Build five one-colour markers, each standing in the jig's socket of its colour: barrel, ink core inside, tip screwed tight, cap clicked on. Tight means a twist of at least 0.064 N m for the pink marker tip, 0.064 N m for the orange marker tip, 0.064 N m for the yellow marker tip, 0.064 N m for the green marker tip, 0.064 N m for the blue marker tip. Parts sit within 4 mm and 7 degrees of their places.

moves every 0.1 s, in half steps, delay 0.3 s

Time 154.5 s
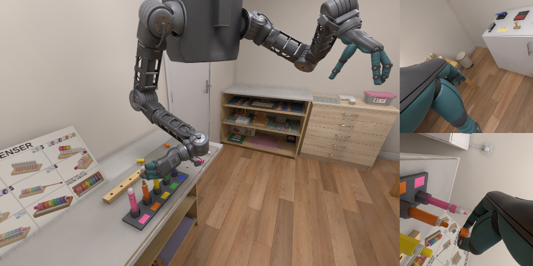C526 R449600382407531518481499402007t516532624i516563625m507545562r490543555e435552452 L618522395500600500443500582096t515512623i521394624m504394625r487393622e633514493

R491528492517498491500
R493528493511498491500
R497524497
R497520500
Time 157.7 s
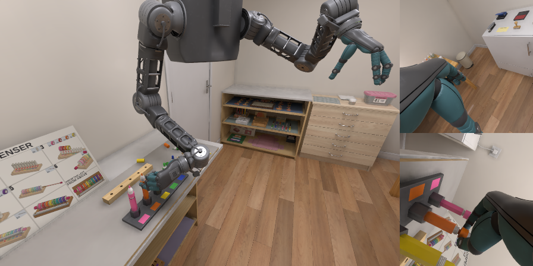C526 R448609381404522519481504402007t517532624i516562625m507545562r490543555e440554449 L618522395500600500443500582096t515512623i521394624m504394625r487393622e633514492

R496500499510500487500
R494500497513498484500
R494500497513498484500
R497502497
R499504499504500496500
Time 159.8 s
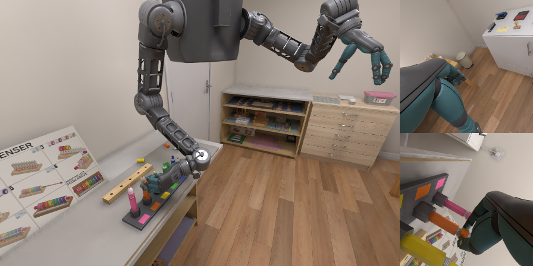C526 R448610381403516520481507402007t515532624i516562625m507545562r490543555e442555447 L618522395500600500443500583096t515512623i521394624m504394625r487393622e633514492

R500500500500498500500t500501500i500499500
R500500500500496500500t499498500i500502500
R500500503500494500500t498496500i500504500
R504496501500494500500t499491500i500508500m500500502r500499502
R514486500499496499500m500499506r500499505
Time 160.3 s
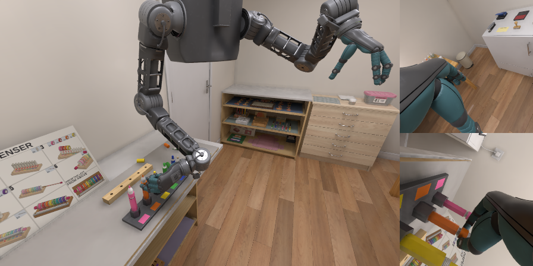C526 R448610381403516519482507402009t516531625i516563626m507545562r490543555e441555447 L618522395500600500443500582096t515512623i521394624m504394625r487393622e633514492

R527476501499494496500t500495500i499504500m500498507r500498507
R544470510499486490500m500499507r500498506
R557470522498474482500m500500506r500499505
R567476535500464475500e459482533
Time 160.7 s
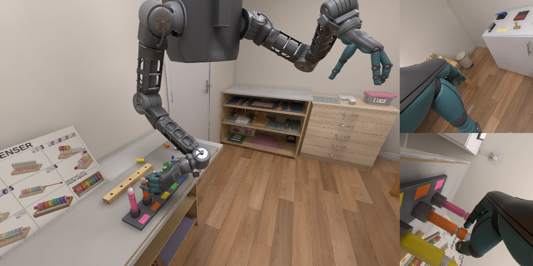C526 R450609381403517515486507401020t515523625i515571626m507544566r490541559e440554448 L618522395500600500443500582096t515512623i521394624m504394625r487393622e633514492

R568484545500456469500r500500502
R565492548503450466500
R561498552507448465500m500500501r500500501
R554502553510446465500
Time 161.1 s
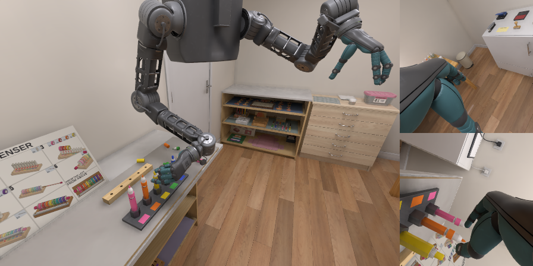C526 R462604385405531496507507400021t515522624i515572625m507543573r490540565e433551455 L618522395499600500443500583096t515512623i521394624m504394625r487393622e633514492

R548504556512446465500
R541506558517446466500
R539506558522446469500e418446469
R534506559525444472500e422444454
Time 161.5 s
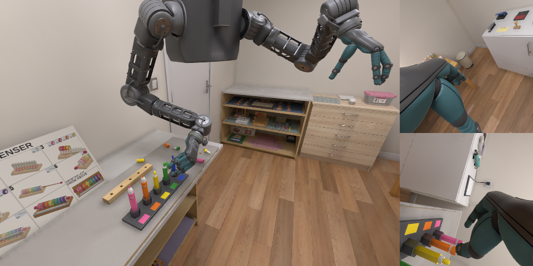C526 R475604394424554466544505410021t515522624i515572625m507543574r490540566e418542458 L618522395499600500443500583096t515512623i521394624m504394625r487393622e633514492

R533506561527444473500e429442444
R530506561530444476500e439444434
R527508558532444479500
R524508558535444481500
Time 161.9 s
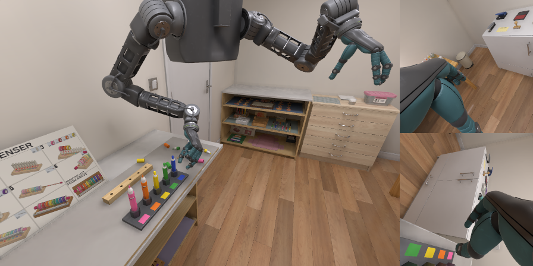C526 R484606406454575452576505435021t515522624i515572625m507543574r490540566e403531451 L618522395499600500443500583096t515512623i521394624m504394625r487393622e633514492

R524508558537444486500
R526508556538444490500
R527510558538444493500
R529510556538444498500
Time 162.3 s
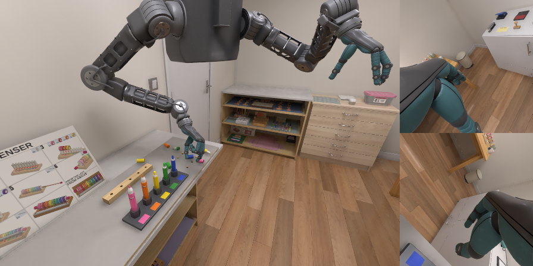C526 R491608419484590460595503470021t515522624i515572625m507543574r490540566e394522435 L618522395499600500443500583096t515512623i521394624m504394625r487393622e633514492

R529512556538446501500
R530512555537446505500
R529512556537446508500
R531512559535446512500
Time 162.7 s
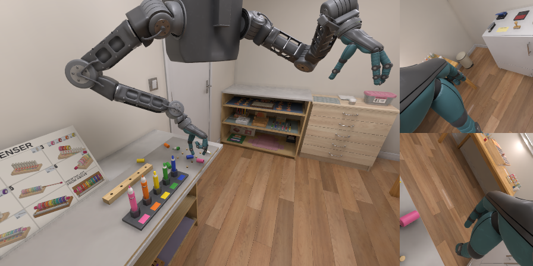C526 R498610433499598482599503510021t515522624i515572625m507543574r490540566e397520416 L618522395500600500443500582096t515512623i521394624m504394625r487393622e633514492

R534514565533446515500
R537514570531448517500
R536516572528450520500
R534518568524454521500
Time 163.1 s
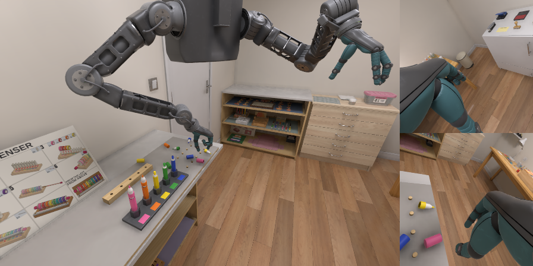C526 R503612447495600506589502546021t515522624i515572625m507543574r490540566e412527400 L618522395500600500443500582096t515512623i521394624m504394625r487393622e633514492

R533520563520458520500
R527524552516468515500
R520526539511476511500
R511528525507484510500
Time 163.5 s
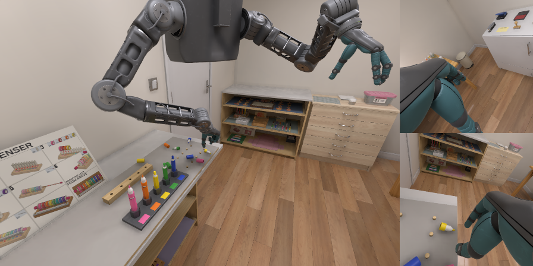C526 R510615462477595520569501573021t515522624i515572625m507543574r490540566e433539397 L618522395500600500443500582096t515512623i521394624m504394625r487393622e633514492

R507522513
R501514504501498501500
hold
hold
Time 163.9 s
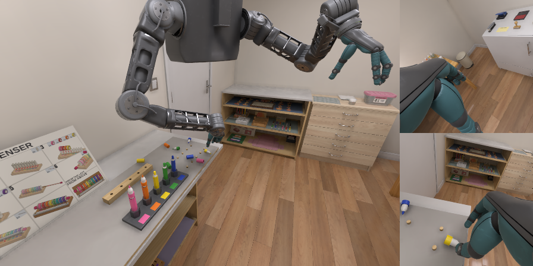C526 R513620470466591523556500583021t515522624i515572625m507543574r490540566e444545400 L618522395500600500443500582096t515512623i521394624m504394625r487393622e633514492

hold
R493508507
R487518513499500499500
R478532520
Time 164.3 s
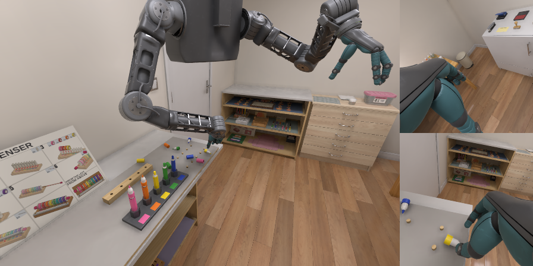C526 R513622470466591523556500583021t515522624i515572625m507543574r490540566e444545400 L618522395500600500443500583096t515512623i521394624m504394625r487393622e633514492

R475542523497498497500
R478546520
R486542514
R493534504
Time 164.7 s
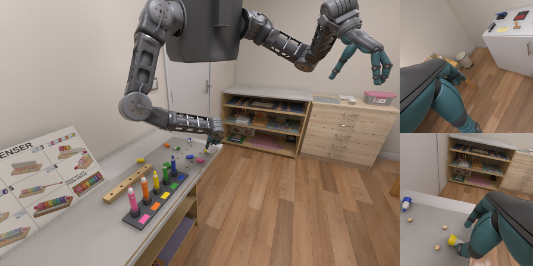C526 R510626473467592522556500583021t515522624i515572625m507543574r490540566e443546403 L618522395500600500443500582096t515512623i521394624m504394625r487393622e633514492

R496524501
R500514500
hold
Rt500501500
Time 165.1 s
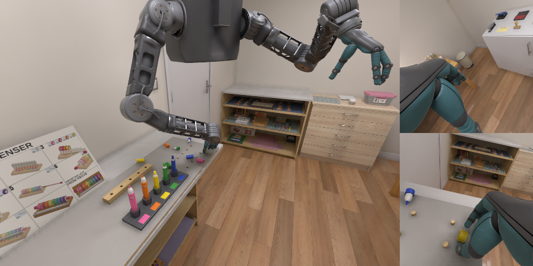C526 R507634475467592521555500583021t515522624i515572625m507543574r490540566e443548405 L618522395500600500443500582096t515512623i521394624m504394625r487393622e633514492

hold
Rt500506500i500494500
R499498499
R499496499
Rt500506500i501494500
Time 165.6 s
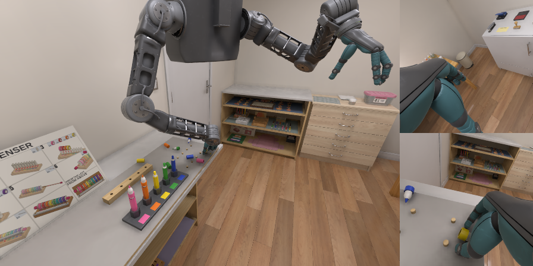C526 R507635475467592521555500584021t515521625i515571626m507543574r490540566e444548406 L618522395500600500443500583096t515512623i521394624m504394625r487393622e633514493

Rt500505500i501494500
Rt500505500i501494500
Rt500501499i500498499
Rt500506498i500494498m500500499r500500499
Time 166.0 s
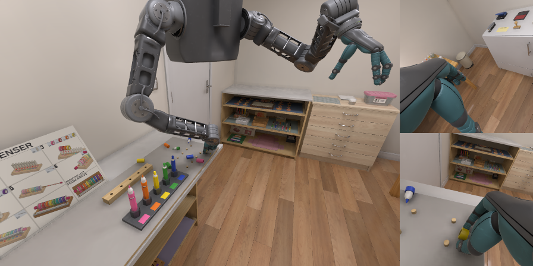C526 R507634475467592521555500583009t515529625i516563626m507543574r490540566e443548405 L618522395500600500443500582096t515512623i521394624m504394625r487393622e633514492

Rt500511497i501489497m500500497r500500497
Rt501514496i502487496
R500496500m500500497r500500497
R500482500t501514496i502487495m500500497r500500497
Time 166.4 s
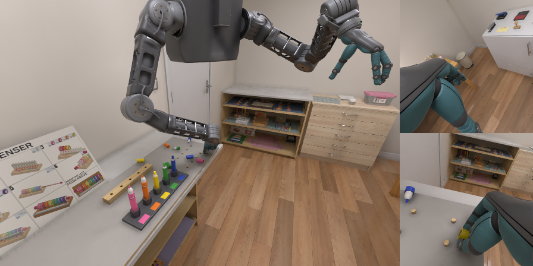C526 R507634475467592521555500583008t515530624i515562625m507544573r490540565e443548405 L618522395500600500443500582096t515512623i521394624m504394625r487393622e633514492

R500466497500500497500i502487496m500500497
R496448482494500492500m500500497r500500497
R490436465489500483500
R484440439481498473500m500500497r500501497
